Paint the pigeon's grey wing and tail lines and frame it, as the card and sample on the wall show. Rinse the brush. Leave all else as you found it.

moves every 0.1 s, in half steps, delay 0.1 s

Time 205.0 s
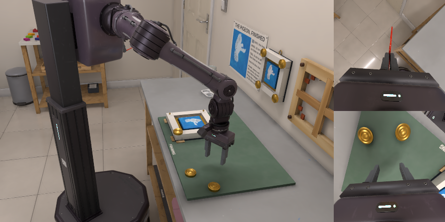C529 R545671463500600501427499568058e488556453 L434638695526591533579500438004e346551670

R485508396499502498500e486500495
R486506418
R488504444
R494500472
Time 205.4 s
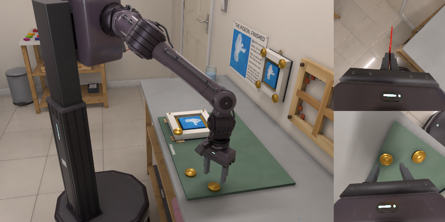C529 R542673443500600500428500569058e485556452 L434638695526591533579500438004e346551670

hold
R498498501
hold
hold
hold
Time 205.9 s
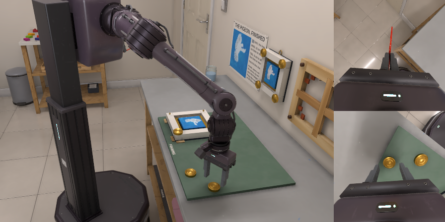C529 R542673441500600500428500569058e485555452 L434638695526591533579500438004e346551670

R496516498
R496534498
R500536500500498500500
R499530498
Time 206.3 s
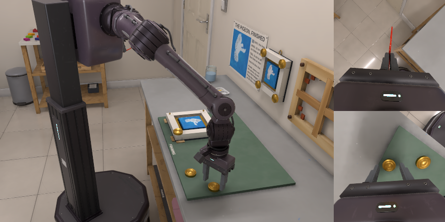C529 R542679440500600500427500569058e489557453 L434638695526591533579500438004e346551670

R499516498
hold
hold
R496498501499500498460
